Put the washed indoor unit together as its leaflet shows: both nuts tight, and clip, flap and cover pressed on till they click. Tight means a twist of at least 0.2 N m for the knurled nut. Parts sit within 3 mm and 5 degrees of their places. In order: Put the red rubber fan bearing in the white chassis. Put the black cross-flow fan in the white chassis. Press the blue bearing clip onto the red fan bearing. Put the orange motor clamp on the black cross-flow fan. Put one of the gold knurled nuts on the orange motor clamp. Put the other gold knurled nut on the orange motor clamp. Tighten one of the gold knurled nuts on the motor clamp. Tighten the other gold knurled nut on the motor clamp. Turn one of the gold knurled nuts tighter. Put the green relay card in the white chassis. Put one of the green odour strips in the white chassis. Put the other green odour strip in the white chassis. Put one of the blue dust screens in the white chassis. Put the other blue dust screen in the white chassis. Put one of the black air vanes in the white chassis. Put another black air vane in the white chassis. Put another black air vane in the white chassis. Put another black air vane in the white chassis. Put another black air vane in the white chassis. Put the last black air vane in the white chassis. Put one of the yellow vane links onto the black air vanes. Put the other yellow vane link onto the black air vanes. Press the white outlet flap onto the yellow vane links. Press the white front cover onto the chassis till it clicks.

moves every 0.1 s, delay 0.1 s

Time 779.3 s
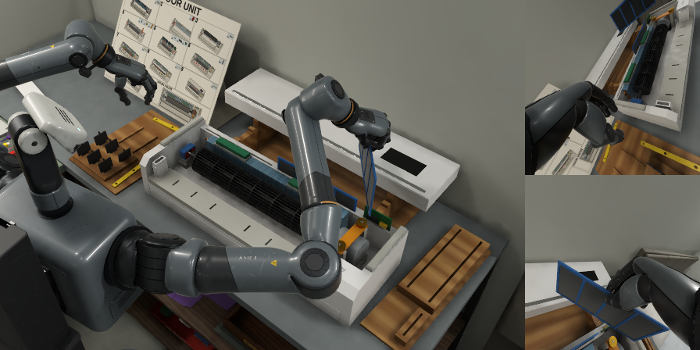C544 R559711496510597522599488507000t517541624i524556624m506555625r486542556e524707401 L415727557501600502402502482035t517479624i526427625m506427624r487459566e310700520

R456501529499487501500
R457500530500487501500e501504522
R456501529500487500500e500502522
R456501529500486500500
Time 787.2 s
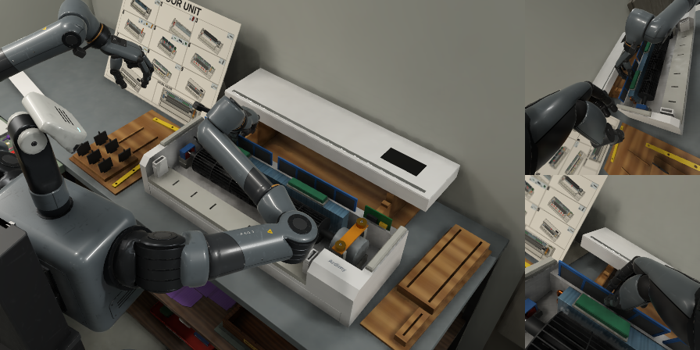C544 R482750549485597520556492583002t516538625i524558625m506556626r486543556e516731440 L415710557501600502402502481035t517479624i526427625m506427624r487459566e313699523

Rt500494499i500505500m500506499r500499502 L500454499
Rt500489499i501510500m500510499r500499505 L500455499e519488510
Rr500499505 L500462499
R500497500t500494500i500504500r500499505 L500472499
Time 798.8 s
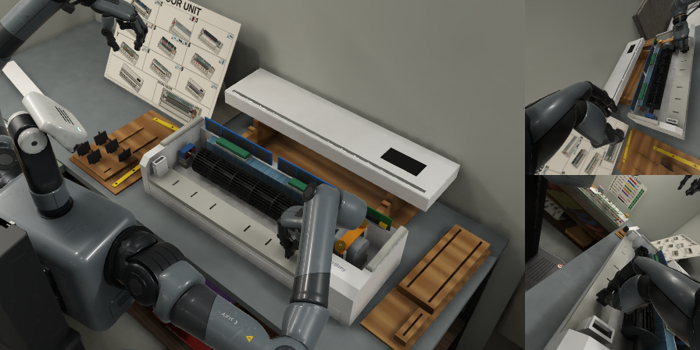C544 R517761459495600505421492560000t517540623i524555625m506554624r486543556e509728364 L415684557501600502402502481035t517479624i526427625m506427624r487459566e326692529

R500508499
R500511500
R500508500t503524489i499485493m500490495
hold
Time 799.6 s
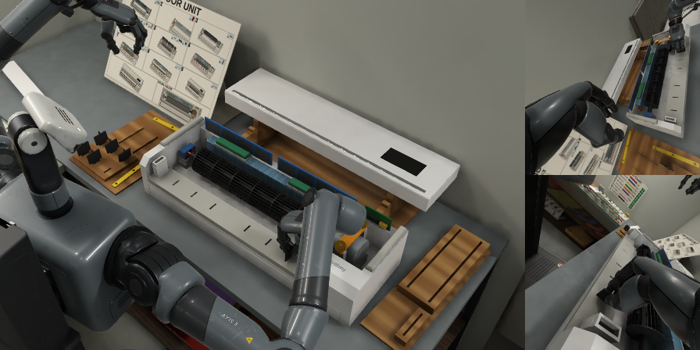C544 R517764459495600506421492560000t516540624i524555625m506555624r486543556e508729364 L414688557501600502401501487030t517477624i526430625m506430624r487459566e324693529

Rt500499500i500502500m500502500 L490549503500516502500t500499500i500501500m500501500
Rt500499499i500502499m500502499 L490552502500517502500t501491498i500506499m500504499r500500499
Rt500498500i500503500m500503500 L490552502500518502500t500499500i500501500m500502500r500500501
Rt500493500i501506500m500506500r500498504 L489552502501518502500t500494499i500504499m500503499r500500499
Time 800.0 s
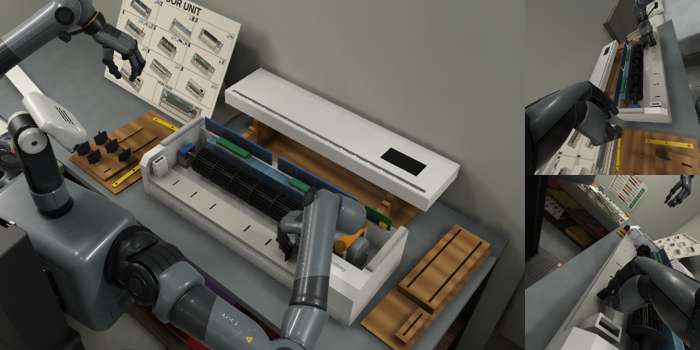C544 R517764459495600505421492560004t516537623i524557625m506557624r486543556e508729364 L410710558499600503401499511018t517470623i525436624m506434624r487459566e317700526

Rt500494500i500505500m500505500r500497506 L489552502501518502500t501486496i499507498m500507498r500500497e491512495
Ri500503500m500503500r500497507 L489552502500518503500t500502500i500499500m500500501r500501500e494513497
Rr500499506 L489553502500518503500r500500501e498514500
Rr500500504 L490552502500518502500r500500502
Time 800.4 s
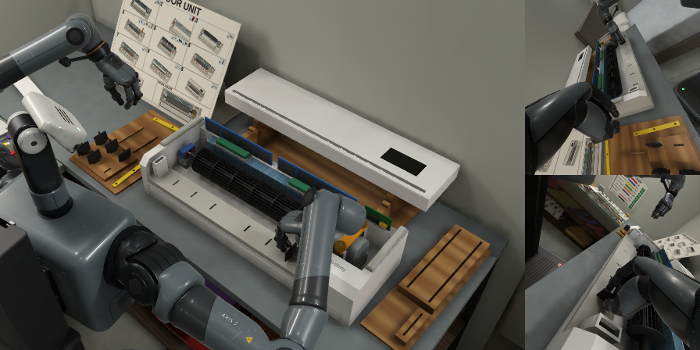C544 R517764459495600506421492560014t516531623i525562625m506562624r487540563e508729364 L405733558496600504408495538010t517465622i525439624m506437624r487460565e313706524

L489552502500517502500t500504501
Rr500500501 L489552502501517502500t500501501
R500498500r500500501 L489551502501517502500
R500490500 L492544502501514502500
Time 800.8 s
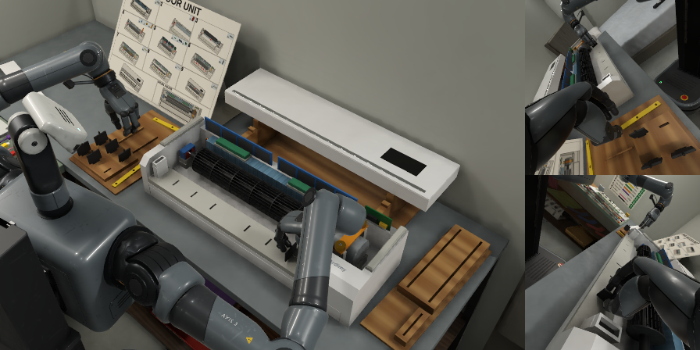C544 R517764459495600505421492560015t516531623i525563625m506562624r487540566e508729364 L400757559495600505421493561020t517472623i525436624m506435625r487460566e313714524

R500480500 L495535501500509502500
R500470500e503491501 L497520500500504501500
R500464500e505488504 L499507500
R500467499e504491503 L500501500
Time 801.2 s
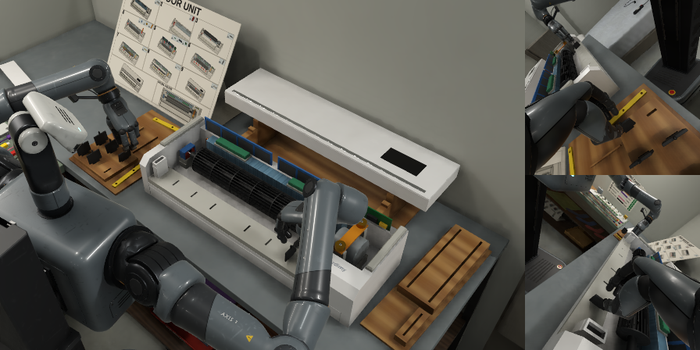C544 R517754459495600506421493560015t516531623i525563625m506562624r487540567e509727365 L398769560494600506429492570020t517471624i525435624m506435625r487460566e315720525

R500474500e504492504
R500485500e502493501
R500494500500500500500e501497501 L500499500
hold
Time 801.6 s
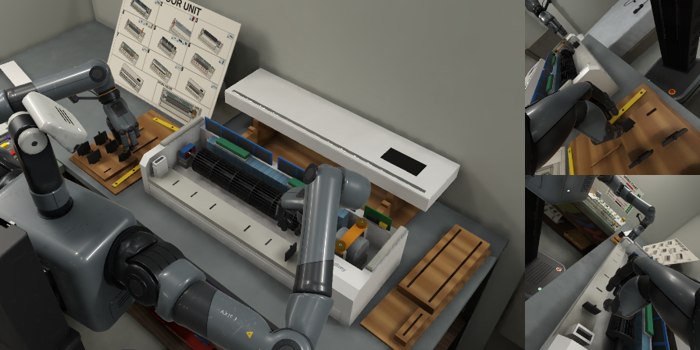C544 R517744459495600506421492560015t516531623i525563625m506562624r487540567e511723366 L398769560494600506429491570020t517471624i525435624m506435625r487460566e315721525

hold
hold
L499504500
L497509499499499500500
L498511499
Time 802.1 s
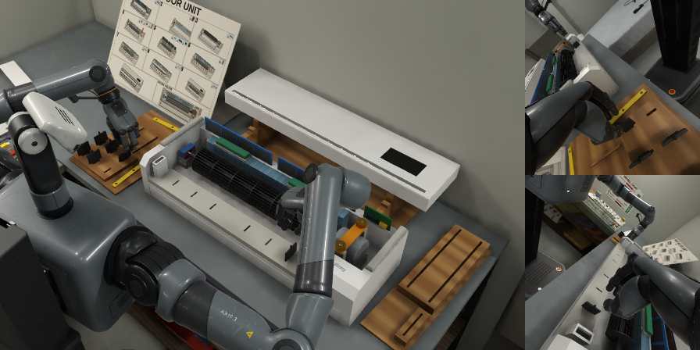C544 R517744459495600506421492560015t516531623i525563625m506562624r487540567e511723366 L397770560494600506429491570020t517471624i525435624m506435625r487460566e315721525

L499511500e500500500
L500510500
L500509500
L500507499
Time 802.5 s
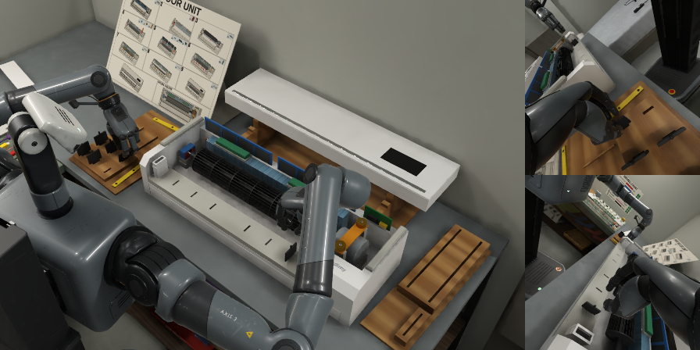C544 R517744459495600506421492560015t516531623i525563625m506562624r487540567e511724366 L397775559494600505429492570020t517471624i525435624m506435625r487460566e314721525

L500504500
hold
hold
hold
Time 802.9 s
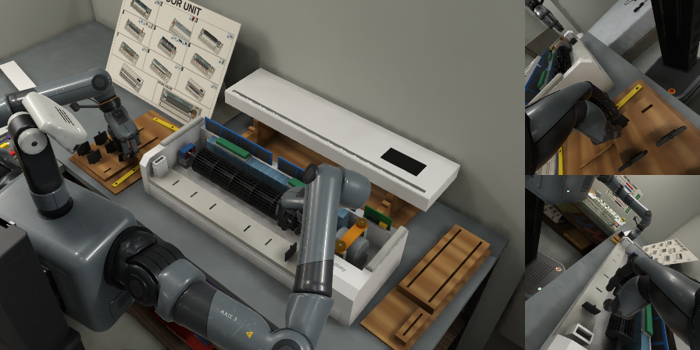C544 R517744459495600506421492560015t516531623i525563625m506562624r487540567e511724366 L397777559494600505429492570020t517471624i525435624m506435625r487460566e314722525

Lt500494500i500504500m500506500
hold
Li500504500m500506500
Lt500495500i500505500m500506500
Lt500495500m500506500
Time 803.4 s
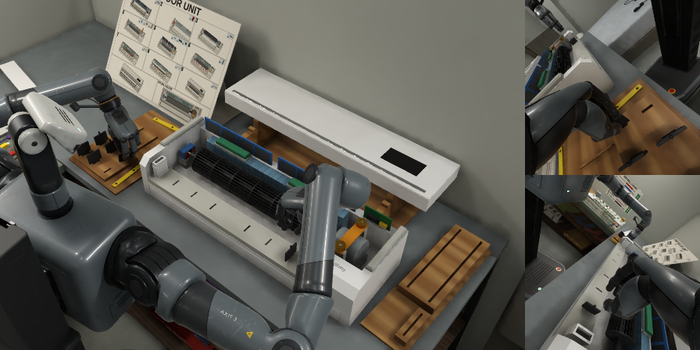C544 R517744459495600506421492560015t516531623i525563625m506562624r487540567e511723366 L397777559494600505429492570009t517466624i525440625m506441625r487460566e314722525

Lt500495500i500505500m500506499
Lt500500499i500505500m500504499
Lt500500499i500505500m500501499
Lt500493498i500502499m500503498
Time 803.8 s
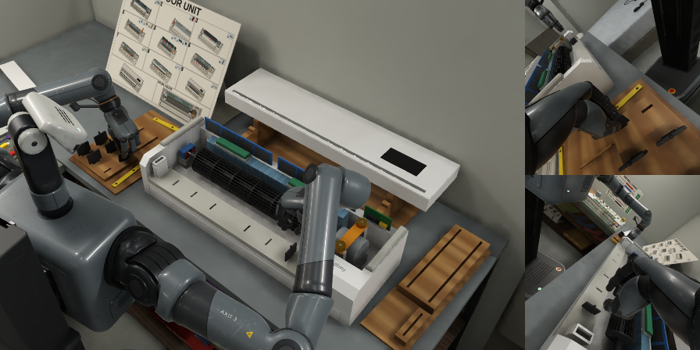C544 R517744459495600506421492560015t516531623i525563625m506562624r487540567e511723366 L397777559494600505429492570002t517464624i524445625m506446625r487460566e314722525

Lt502482495i500505498m500507497r500500498
Lt503474490i499509496m500511495r500500497
Lt504473488i499512494m500513493
R498497495 Lm500514493r500500497
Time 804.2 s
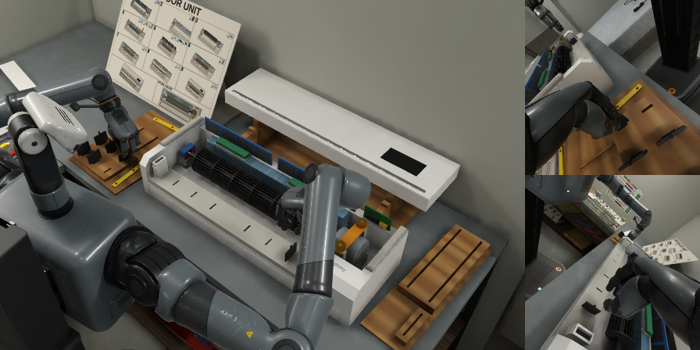C544 R517744459495600506421492560015t516531623i525563625m506562624r487540567e511723366 L397777559494600505429492570000t517461623i524445625m506446625r487460564e314722525

R493491487 L500500499t504475489r500500497
R487485478 L500494499i499512495
R482480470 L499483499r500500497
R481480469 L499469499
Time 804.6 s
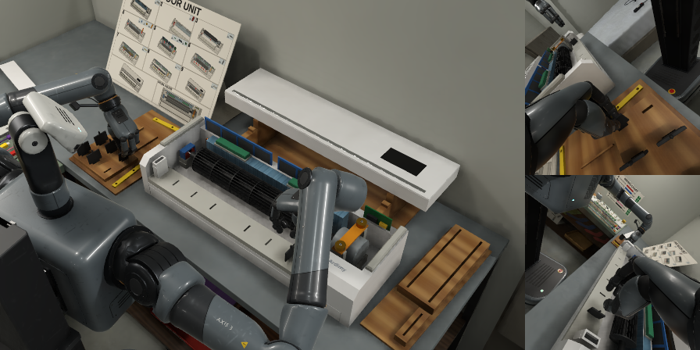C544 R513739452495600506421492560015t516531623i525563625m506562624r487540567e508727363 L397775559494600505429492570000t517461623i524445624m506447625r487460561e314722524

R484483473 L500458499
R489489482e492505492 L501451499r500499498
R495495492 L501449499499499500500
R498498497 L506451495499500499500
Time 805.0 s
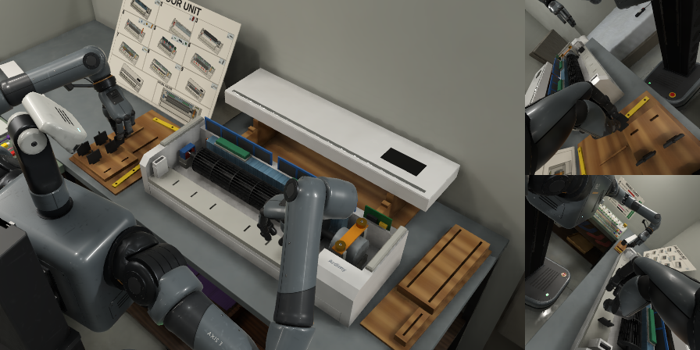C544 R507733442495600506421492561015t516531623i525563625m506562624r487540567e503733358 L397756559494600506429492569000t517461623i524445624m506447625r487459558e314716525

L515456488499500499500t503475489r500499499
L525467479499500499500e512494508
L534483472498500499500e515498510
L539496469
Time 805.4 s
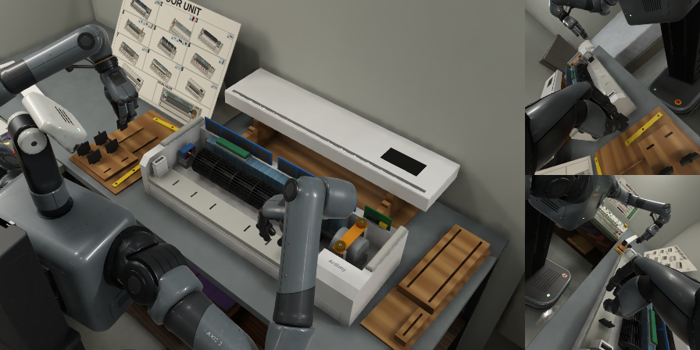C544 R507733442495600506421493560015t516531623i525563625m506562624r487540567e503733358 L405739552496600504428494569000t517461623i524445624m506447625r487458557e318712527

L540504467499499499500
L540507467499499498500
R500500500 L540508467499500498500
L540508468499500498500
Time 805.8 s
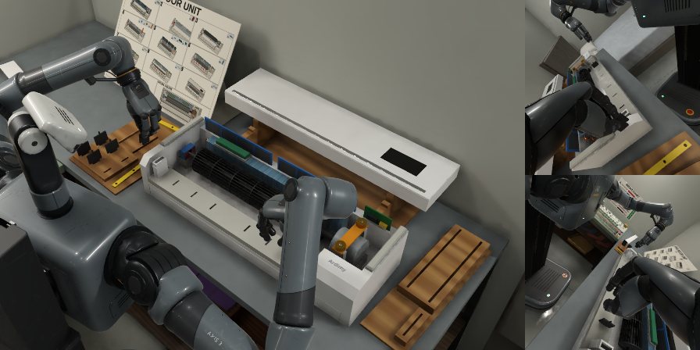C544 R507733442495600506421493560015t516531623i525563625m506562624r487540567e503733358 L423740538497600502428496569000t517461623i524445624m506447625r487458557e326715532

L540508467e527507510
L539508467499499498500e529505509
L539508467e531506508
L540508468499500498500
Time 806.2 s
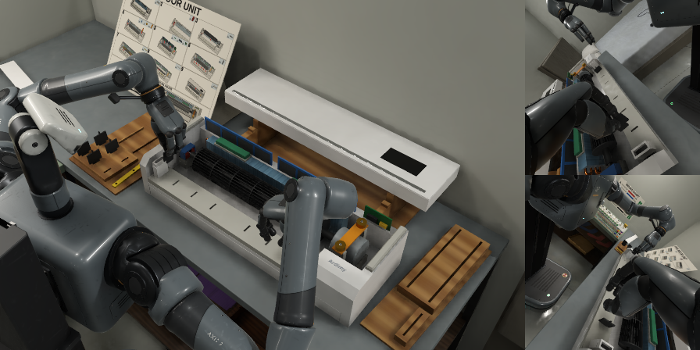C544 R507733442495600506421493560015t516531623i525563625m506562624r487540567e503733358 L440744523498600501427498569000t517461623i524445624m506447625r487458557e339718537

L540508468
L540508467499499498500
L540508467
L540508468499500498500
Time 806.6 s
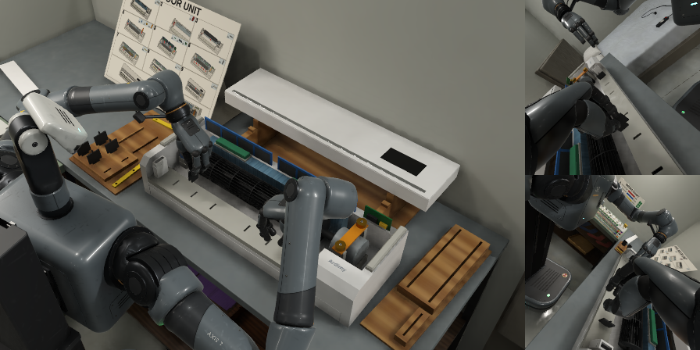C544 R507733442495600506421493560015t516531623i525563625m506562624r487540567e503733358 L458747508500600500427500568000t517461623i524445624m506447625r487458557e355721539

L540508468499500497500
L541508468e539500494
L540508468500499498500
L540508467499499498500
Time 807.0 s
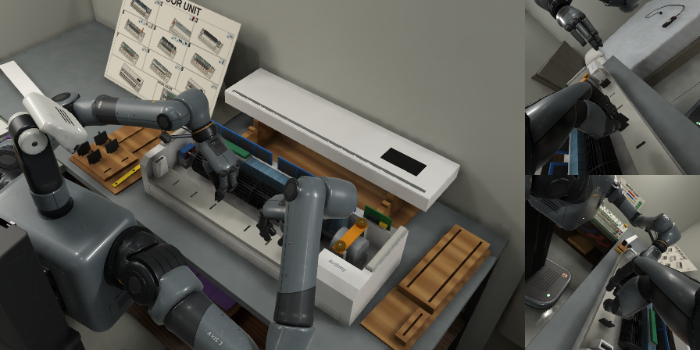C544 R507733442495600506421493560015t516531623i525563625m506562624r487540567e503733358 L476750493501600499427502568000t517461623i524445624m506447625r487458557e374722537

L541508468
L541508468499500498500
L540508468499500497500
L536509472
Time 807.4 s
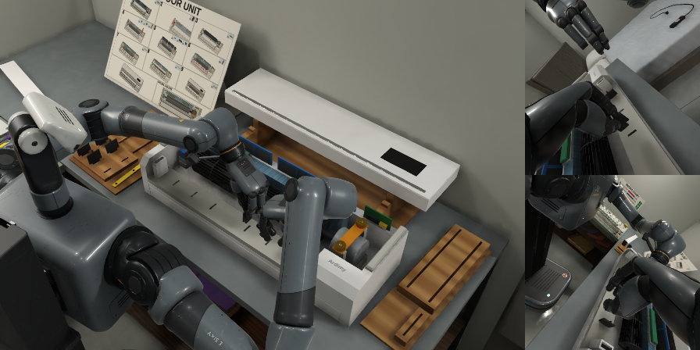C544 R507733442495600506421493560015t516531623i525563625m506562624r487540567e503733358 L493754478503600497427504568000t517461623i524445624m506447625r487458557e392723531

L529510478500499498500
L518509486
L508505495
L502503500
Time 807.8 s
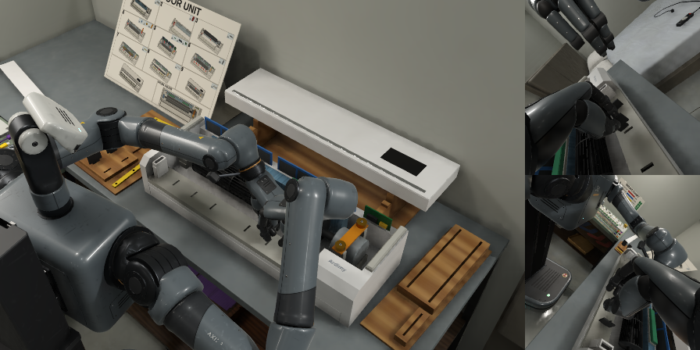C544 R507733442495600506421492560015t516531623i525563625m506562624r487540567e503733358 L504757469504600497427505568000t517461623i524445624m506447625r487458557e404723523

hold
hold
hold
hold
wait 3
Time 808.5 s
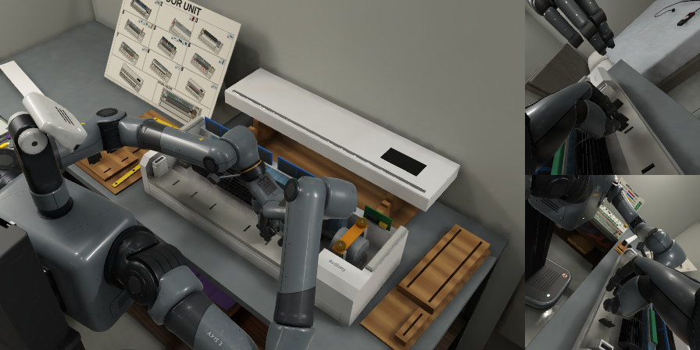C544 R507733442495600506421492560015t516531623i525563625m506562624r487540567e503733358 L504758470505600497427506568000t517461623i524445624m506447625r487458557e404724523

L498501501500502499500
L496503501499504499500
L496504501499504499500
L497504501499504499500
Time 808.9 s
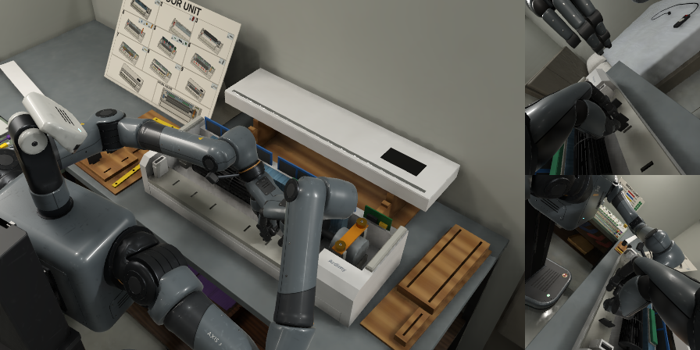C544 R507733442495600506421492560015t516531623i525563625m506562624r487540567e503733358 L503759470506600496429507570000t517461623i524445624m506447625r487458557e403725523

L499503500
L500503500
L501503500e501497500
L502503500
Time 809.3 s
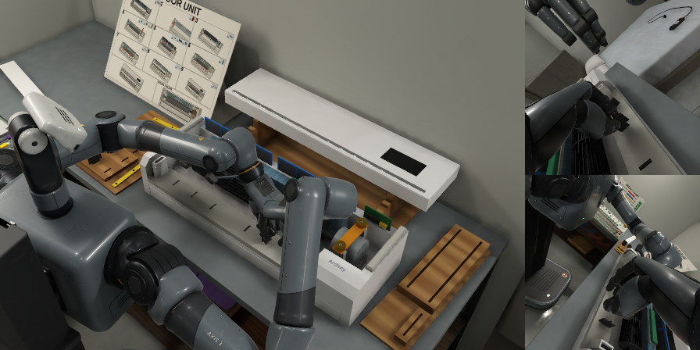C544 R507733442495600506421492560015t516531623i525563625m506562624r487540567e503733358 L503760470507600495431508572000t517461623i524445624m506447625r487458557e402726523

L502502500
L501502499
L500503500
L499504500
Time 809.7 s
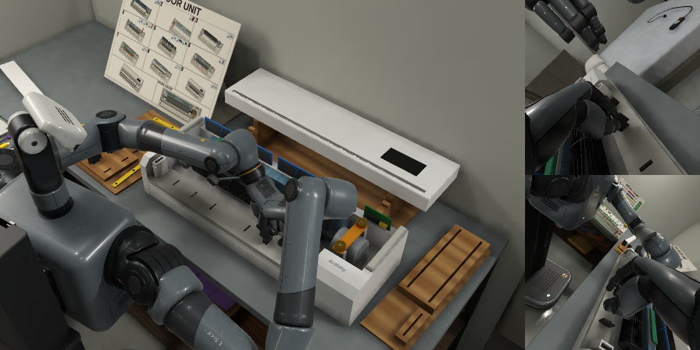C544 R507733442495600506421492560015t516531623i525563625m506562624r487540567e503733358 L504761470507600495431508572000t517461623i524445624m506447625r487458557e403726523

L499508500
L500511500
L500508500t503476490m500514492r500499499
hold
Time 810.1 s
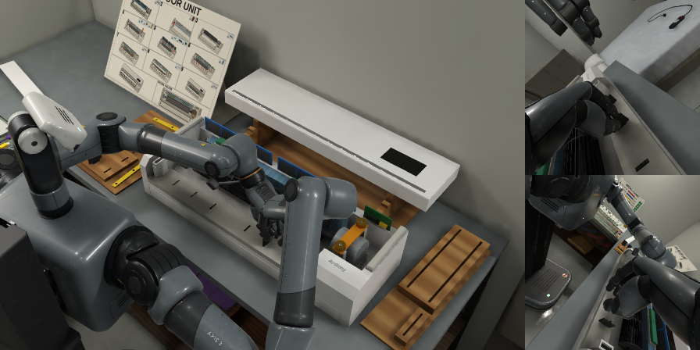C544 R507733442495600506421492560015t516531623i525563625m506562624r487540567e503733358 L503765470507600495431508572000t517461623i524445624m506447625r487458557e402727523

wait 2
Lt501487496i499507498m500507497
Lt500500499i500501500m500501500
Lt500501500i500499500m500499500
Lt500501500i500498500m500498500
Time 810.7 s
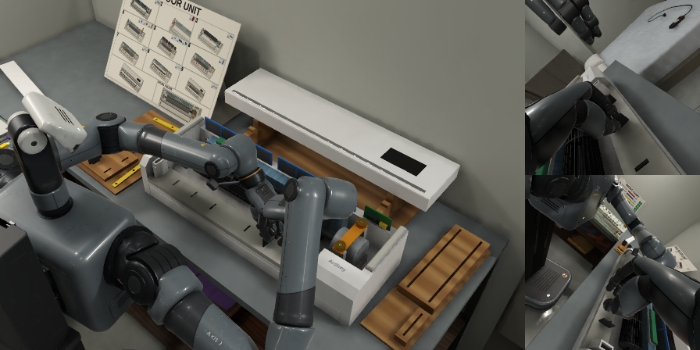C544 R507733442495600506421492560015t516531623i525563625m506562624r487540567e503733358 L503765470507600495431509572000t517462624i524445625m506447625r486457556e402727523

Lt500501500i500497500m500498500
Lt500502500i500497500m500497500
Lt500509500i501492500m500490500r500502504
Lt500508500m500490499r500503506
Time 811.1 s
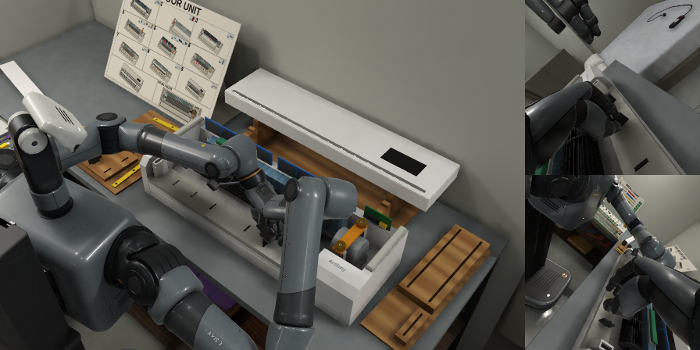C544 R507733442495600506421492560015t516531623i525563625m506562624r487540567e503733358 L503765470507600495431508572004t517464624i524442625m506444625r486457556e402728523

Lr500502507
Lt500502500r500501506
Lr500500504
Lr500500503
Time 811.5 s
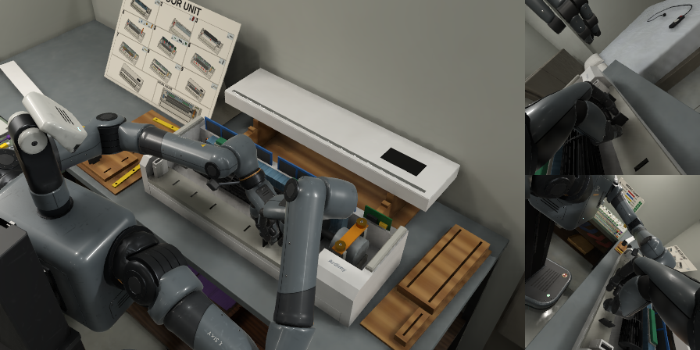C544 R507733442495600506421492560015t516531623i525563625m506562624r487540567e503733358 L503765470507600495431508572020t517471624i525435625m506435624r487460564e402728523

hold
hold
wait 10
L499494500
L499483500
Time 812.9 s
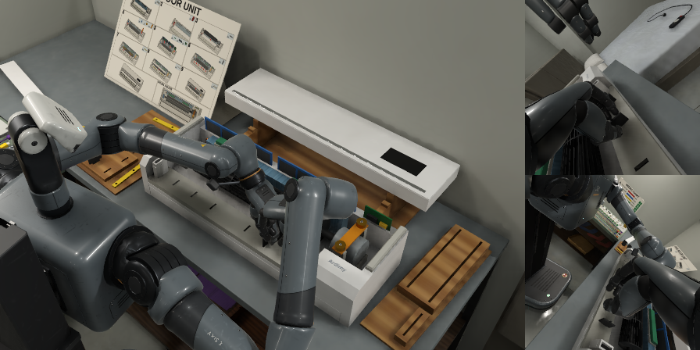C544 R507733442495600506421492560015t516531623i525563625m506562624r487540567e503733358 L503765470507600495431508572021t517472624i525435625m506434624r487460567e402728523

L496474503
L489469507
L478474514
L465486523
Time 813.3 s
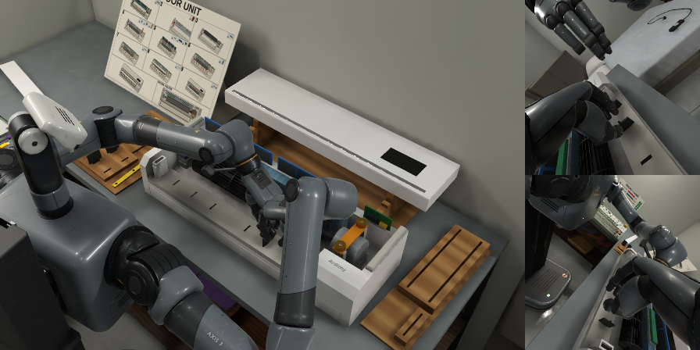C544 R507733442495600506421492560015t516531623i525563625m506562624r487540567e503733358 L500753472507600495431508572021t517472624i525435625m506434624r487460567e401724525

L457495529499500500500
L454497531e452504521
L454497531499500500500
L455497530
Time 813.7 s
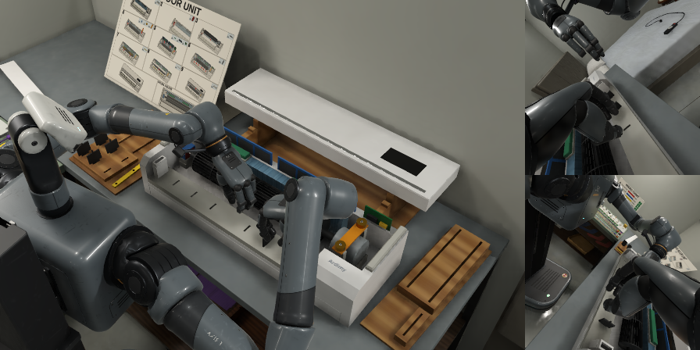C544 R507733442495600506421492560015t516531623i525563625m506562624r487540567e503733358 L482751485508600494431510572021t517472624i525435625m506434624r487460567e384725534

L455497530499500500500
L455497530
L455497530
L455497530499501500500
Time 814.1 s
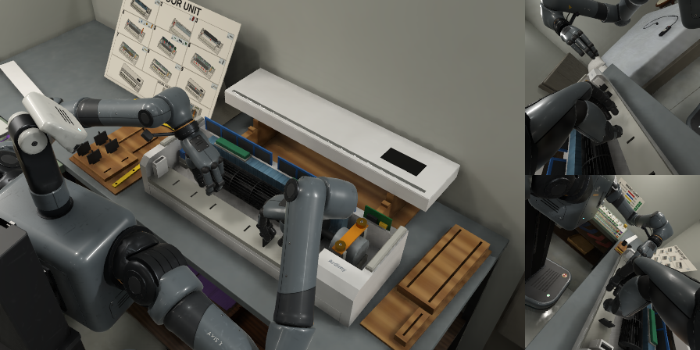C544 R507733442495600506421492560015t516531623i525563625m506562624r487540567e503733358 L462749498509599494431511571021t517472624i525435625m506434624r487460567e362727538

L455497530e451496495
L455497530e453494492
L455497531e454494489
L455498531499500500500e455493486
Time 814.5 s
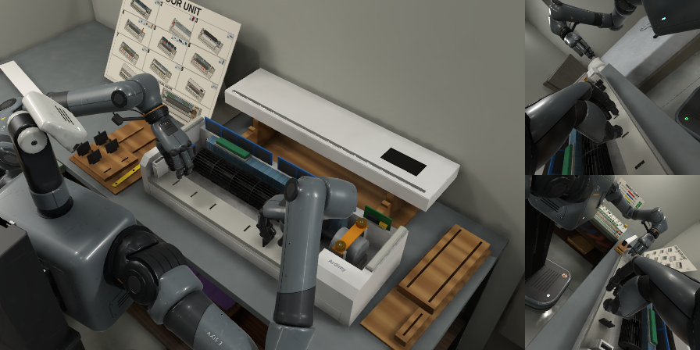C544 R507733442495600506421492560015t516531623i525563625m506562624r487540567e503733358 L442747511510599493431512572021t517472624i525435625m506434624r487460567e340726536

L455497531e458491484
L455497530499500500500e464488483
L455497530
L455497531
